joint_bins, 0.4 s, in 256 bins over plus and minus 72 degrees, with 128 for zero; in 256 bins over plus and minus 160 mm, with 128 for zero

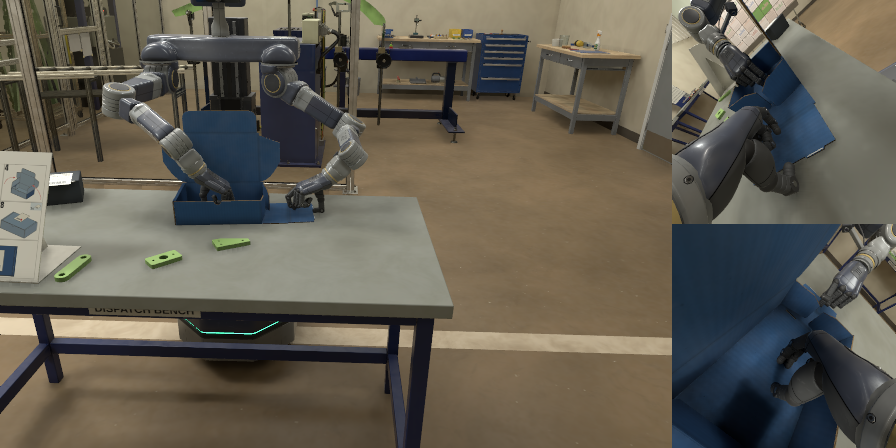R joints 3 84 -105 48 127 -66 -70, 506 59 19, -5 -12 -99, -29 95 -10, 30, tips 15 24 125, 23 68 125, 6 68 124, -10 40 66, -21 39 59. L joints 67 61 -78 64 106 -87 -91, 468 321 2, 2 -16 -99, -11 98 -16, 31, tips 16 -15 107, 16 -78 107, 6 -44 74, -10 -41 66, -21 -39 60. Torso joints 500. Base. Camera 1939 432 601, -92 -1 -40, -2 100 2

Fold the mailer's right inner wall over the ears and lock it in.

128 128 128 128 128 128 128 128 128 128 128 128 129 128 128 129 128 128 128 128 128 128 128 128 128 128 130 128 128 130 45 128 126 128 128 128 128 128 128 128 128 128 128 128 128 128 128 128 128 128
